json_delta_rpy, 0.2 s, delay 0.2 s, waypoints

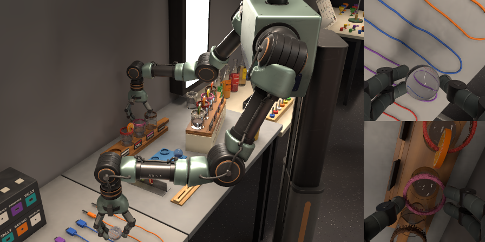R 541 -411 109, 0 1 -100, 98 -17 0, 47, tips 0 -32 145, 12 32 147, -12 32 147. L 517 316 111, 0 1 -100, -100 -1 0, 35, tips 0 25 145, 12 -27 146, -12 -26 147. Base. Camera 293 1176 970, 3 -88 -48, -100 -3 0

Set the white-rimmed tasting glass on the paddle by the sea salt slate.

{"right": {"position": {"x": -10.8, "y": -14.6, "z": 20.0}, "rotation": {"roll": -0.4, "pitch": -0.1, "yaw": 0.4}, "grip": 0.60, "thumb": {"thumb_x": 0.0, "thumb_y": -15.0, "thumb_z": 0.0}, "index": {"index_x": 0.0, "index_y": 14.4, "index_z": 0.0}, "middle": {"middle_x": 0.0, "middle_y": 14.1, "middle_z": 0.0}}, "left": {"position": {"x": -0.1, "y": 0.6, "z": 0.0}, "grip": 0.16, "thumb": {"thumb_x": 0.0, "thumb_y": -5.6, "thumb_z": -1.0}, "index": {"index_x": 0.0, "index_y": 5.6, "index_z": -1.4}, "middle": {"middle_x": 0.0, "middle_y": 4.7, "middle_z": -1.0}}, "base": {"forward": -0.1, "left": -0.1, "turn_left": 0.0}}
